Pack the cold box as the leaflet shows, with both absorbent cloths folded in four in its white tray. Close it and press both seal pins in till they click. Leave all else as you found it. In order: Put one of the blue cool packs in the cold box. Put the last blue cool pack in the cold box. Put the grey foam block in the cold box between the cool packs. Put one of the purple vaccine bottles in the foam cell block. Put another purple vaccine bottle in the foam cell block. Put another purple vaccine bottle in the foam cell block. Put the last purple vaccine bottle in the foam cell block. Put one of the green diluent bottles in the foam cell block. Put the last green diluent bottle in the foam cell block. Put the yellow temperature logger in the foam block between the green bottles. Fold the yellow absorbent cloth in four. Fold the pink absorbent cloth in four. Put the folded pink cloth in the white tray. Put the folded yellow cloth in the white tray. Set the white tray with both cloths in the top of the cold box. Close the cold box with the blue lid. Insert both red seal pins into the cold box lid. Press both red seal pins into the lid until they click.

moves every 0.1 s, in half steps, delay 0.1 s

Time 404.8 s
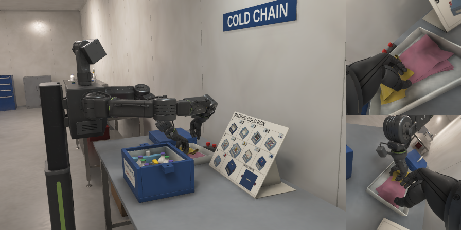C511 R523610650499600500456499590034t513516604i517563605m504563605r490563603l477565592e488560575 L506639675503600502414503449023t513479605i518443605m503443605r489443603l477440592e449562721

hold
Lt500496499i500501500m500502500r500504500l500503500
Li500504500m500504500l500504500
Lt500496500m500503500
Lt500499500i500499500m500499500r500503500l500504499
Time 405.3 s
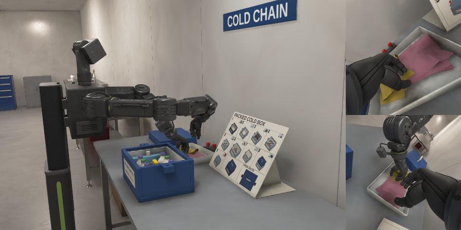C511 R523610650499600500456499590034t513516604i517563605m504563605r490563603l477565592e488560575 L506639675503600502414503449019t513476604i518444605m504445605r489445603l476443592e449562721

Lt500495499i500501500m500501500r500503500l500504499
Lt500499500i499500500r500502500l500502500
Lt500495499i500503500r500503500l500503500
Lt500502501i500501500r500498500l500498500
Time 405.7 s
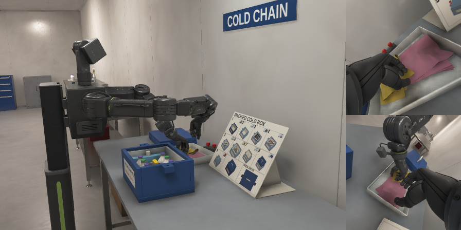C511 R523610650499600500456499590034t513516604i517563605m504563605r490563603l477565592e488560575 L506639675503600502414503449013t513472604i517446605m504447605r489449603l476447592e449562721

hold
hold
hold
Lt500495500i500504500m500505500r500505500l501505500
hold
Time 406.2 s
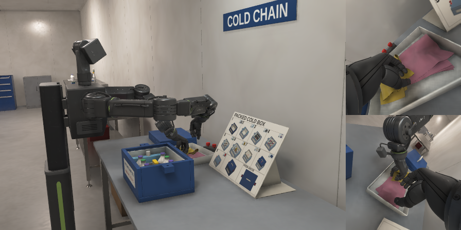C511 R523610650499600500456499590034t513516604i517563605m504563605r490563603l477565592e488560575 L506639675503600502414503449014t513474605i518447605m504447605r489447603l476445591e449562721

Li500504500m500505500
Li500501500m500501500r500504499l500504500
Lt500494498i500502499m500501499r500504499l500504500
Lt500499500i500501500m500501500r500500499l499500500
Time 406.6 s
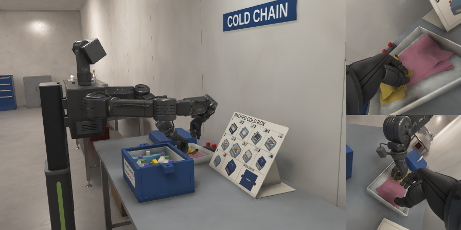C511 R523610650499600500456499590034t513516604i517563605m504563605r490563603l477565592e488560575 L506639675503600502414503449005t513469605i518451605m504452605r489453602l477451592e449562721

Lt500498499r500503500l500503500
Lt500495499i500502500m500501500
Lt501490496i500505498m500503499
Lt500503501i500501500m500499500r500497500l500497500
